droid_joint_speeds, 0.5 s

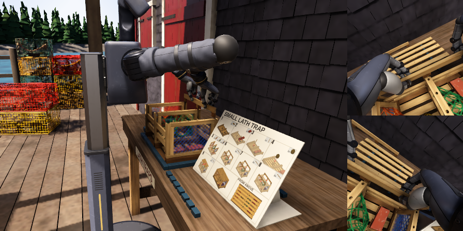R joints 106 39 -110 135 56 -74 101, 427 -80 250, -4 7 -100, 100 7 -4, 4, tips 15 36 124, 23 55 125, 7 54 125, -10 41 57, -22 41 51. L joints 97 47 -103 140 48 -73 110, 416 83 251, -1 -29 -96, -100 -5 3, 4, tips 15 -36 124, 24 -55 125, 6 -55 125, -10 -43 56, -22 -42 51. Torso joints 821. Base. Camera -73 -1228 545, 26 93 -27, 96 -27 2

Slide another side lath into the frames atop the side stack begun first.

[-0.04, -0.01, -0.03, 0.01, -0.08, -0.01, 0.03, 1.00, 0.000, 0.000, 0.000, 0.000, 0.000, 0.000, 0.000, 0.000, 0.000, 0.000, 0.000, 0.000, 0.000, 0.000, 0.000, -0.05, 0.00, -0.03, 0.01, -0.09, -0.01, 0.02, 1.00, 0.000, 0.000, 0.000, 0.000, 0.000, 0.000, 0.000, 0.000, 0.000, 0.000, 0.000, 0.000, 0.000, 0.000, 0.000, 0.000, 0.000, 0.000, 0.000]
